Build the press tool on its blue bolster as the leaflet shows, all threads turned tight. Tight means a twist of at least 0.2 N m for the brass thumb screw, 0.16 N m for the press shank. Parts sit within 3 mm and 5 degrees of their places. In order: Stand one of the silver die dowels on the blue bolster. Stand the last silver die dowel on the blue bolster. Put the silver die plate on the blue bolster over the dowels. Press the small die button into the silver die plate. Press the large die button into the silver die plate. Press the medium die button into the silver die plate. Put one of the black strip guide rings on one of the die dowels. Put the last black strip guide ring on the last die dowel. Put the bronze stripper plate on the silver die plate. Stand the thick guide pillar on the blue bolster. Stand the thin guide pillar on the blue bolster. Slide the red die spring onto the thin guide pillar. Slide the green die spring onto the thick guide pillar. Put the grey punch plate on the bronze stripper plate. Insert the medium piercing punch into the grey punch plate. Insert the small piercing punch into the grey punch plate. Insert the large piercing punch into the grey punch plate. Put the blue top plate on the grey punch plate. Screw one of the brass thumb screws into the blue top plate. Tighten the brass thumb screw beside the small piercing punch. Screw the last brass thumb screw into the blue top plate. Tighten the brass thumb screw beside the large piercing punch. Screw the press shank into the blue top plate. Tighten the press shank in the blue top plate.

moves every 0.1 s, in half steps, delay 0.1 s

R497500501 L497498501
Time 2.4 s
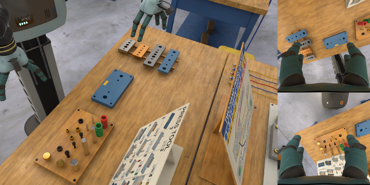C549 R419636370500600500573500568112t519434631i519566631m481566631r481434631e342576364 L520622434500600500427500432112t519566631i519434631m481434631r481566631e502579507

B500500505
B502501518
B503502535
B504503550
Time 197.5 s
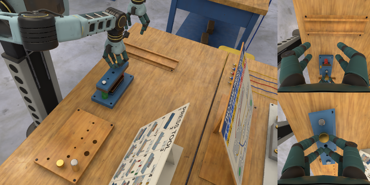C549 R487669436500600499577500436020t519482631i519519631m481507627r481493627e439594381 L509656491500600500590500457066t519541631i519459631m481459631r481541631e485602564

R490500524501662498500
R495500524501662498500
R501500523500662500500e509478532
R506500523500662500500e510476536
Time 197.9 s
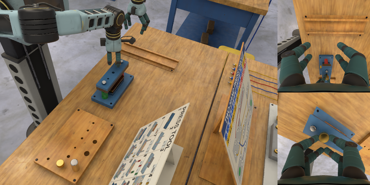C549 R486669440500600499501499400020t519482631i519519631m481507627r481493627e440591384 L509656491500600500590500457066t519541631i519459631m481459631r481541631e485602564

R511500520500662500500e509476538
R516500517501662498500
R517500512501662498500
R521500506501662498500
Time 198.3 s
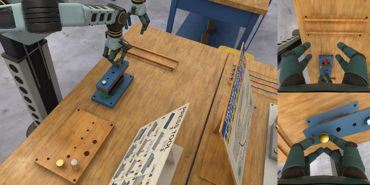C549 R487669444499600499425499434020t519482631i519519631m481507627r481493627e441587389 L509656491500600500590500457066t519541631i519459631m481459631r481541631e485601564

R521500500501662498500
R522500496501662498500
R520500489500662500500e501480532
R517500484500662500500e499478531
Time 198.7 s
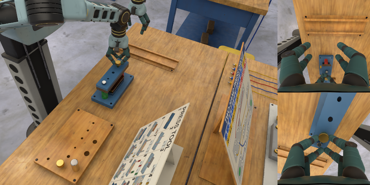C549 R491669445500600500401500514020t519482631i519518631m481507627r481493627e442584394 L509656491500600500590500457066t519541631i519459631m481459631r481541631e485601564

R514500481500660500500e497476530
R511500478500660500500
R506500475501662498500
R500500473501658498500
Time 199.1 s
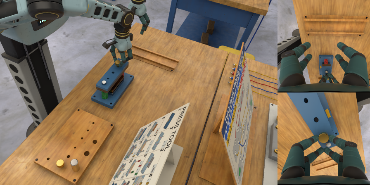C549 R494669443500600500437500578020t518482631i519518631m481507627r481493627e441580399 L509656491500600500590500457066t519541631i519459631m481459631r481541631e485602564

R495500475500642500500
R494502479500620500500t500506498i500489496
R494502486500580500500t500502500i500496499m500499500r500501500
Rt500499500i500501500m500501500r500499500
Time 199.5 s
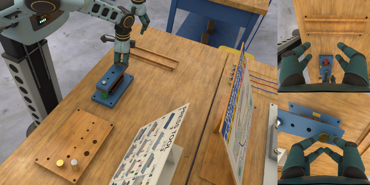C549 R495669439500600500521500598021t518482631i519519631m481507627r481493627e439576401 L509656491500600500590500457066t519541631i519459631m481459631r481541631e485602564

R493500496500518500500t500497500i500503500m500503500r500497500
R496500499500502500500t500495500i500505500m500506500r500494500
R497500503500474500500t500493500i500506500m500511502r500488502
R500498508500440500500t500497500i500503500m500512503r500487503
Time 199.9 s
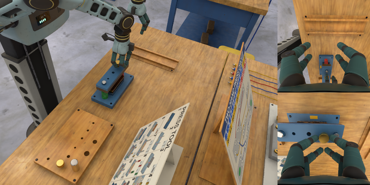C549 R495669438500600500539500592027t518479631i519522631m481510627r481491627e439575402 L509656491500600500590500457066t519541631i519459631m481459631r481541631e485602564

R497498516500400500500m500510503r500489503
R498498520500368500500m500507502r500493502
R493498523500350500500
R489498522501340498500
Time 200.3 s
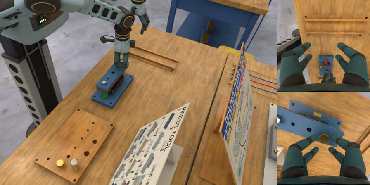C549 R495669440500600500507500600034t518475631i519525631m481521630r481479630e440578400 L509656491500600500590500457066t519541631i519459631m481459631r481541631e485602564

R483498520501338498500
R480500517501336498500m500501500r500499500
R477498512500336500500
R474500509500336500500e501522475
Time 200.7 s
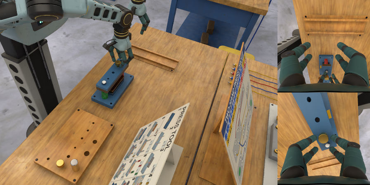C549 R493669443500600500423500564033t518476631i519525631m481524631r481476631e441582396 L509656491500600500590500457066t519541631i519459631m481459631r481541631e485602564

R472498502500336500500
R471498497500336500500
R473498492500336500500
R474498488500336500500
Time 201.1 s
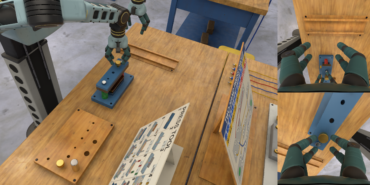C549 R490669444500600500402500481033t518476631i519525631m481524631r481476631e441585392 L509656491500600500590500457066t519541631i519459631m481459631r481541631e485602564

R478500483500336500500
R482498478500336500500e492520466
R487500475500336500500
R493498475500336500500
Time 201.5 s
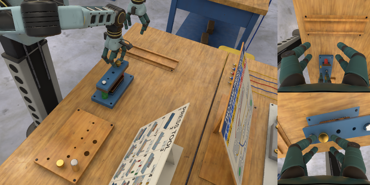C549 R486669442500600500451500413033t518476631i519525631m481524631r481476631e440589386 L509656491500600500590500457066t519541631i519459631m481459631r481541631e485602564

R498498474500334500500
R504498474500334500500
R510498476500336500500e497524482
R515498479500336500500e501522490
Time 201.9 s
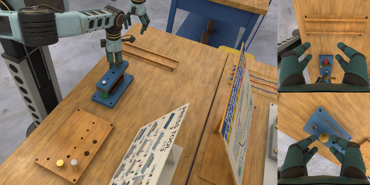C549 R486669438500600500537500407033t518476631i519525631m481524631r481476631e439593381 L509656491500600500590500457066t519541631i519459631m481459631r481541631e485602564

R517500484500336500500e504524495
R520500489500334500500e506524500
R523500494500334500500
R521498498500338500500
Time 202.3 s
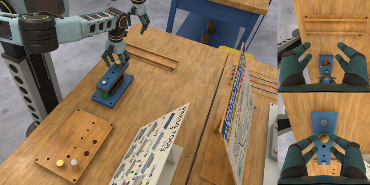C549 R489669436500600500595500468033t518476631i519525631m481524631r481476631e439596380 L509656491500600500590500457066t519541631i519459631m481459631r481541631e485602564

R520498504500356500500
R515498505500378500500
R509498505501418498500
hold
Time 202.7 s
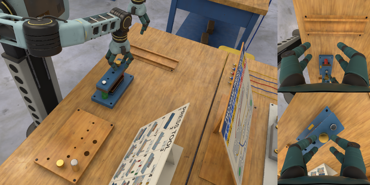C549 R493669436500600500589500546033t518476631i519525631m481524631r481476631e441600381 L509656491500600500590500457066t519541631i519459631m481459631r481541631e485602564

hold
R496500499500494500500
hold
hold
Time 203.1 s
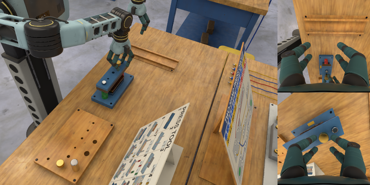C549 R493669436500600500578500563033t518476631i519525631m481524631r481476631e441600382 L509656491500600500590500457066t519541631i519459631m481459631r481541631e485602564

hold
R498498499t500505500i500494500m500495500r500506500
Rt500501500i500497500m500498500r500502500
Rt500505499i500492498m500493498r500508498
Rt500505500i500495500m500496500r500505500
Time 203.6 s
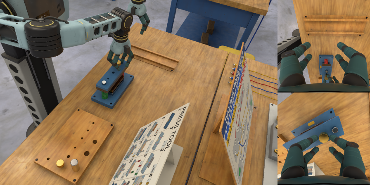C549 R493669436500600500578500563027t518478631i519522631m481522631r481479631e441600382 L509656491500600500590500457066t519541631i519459631m481459631r481541631e485602564

Rt500504500
R497500497500504500500t500498500i500501500m500498501r500503501
R493500496500530500500t500498500m500497501
R489500495500560500500t500502500i500496499m500499500r500502500
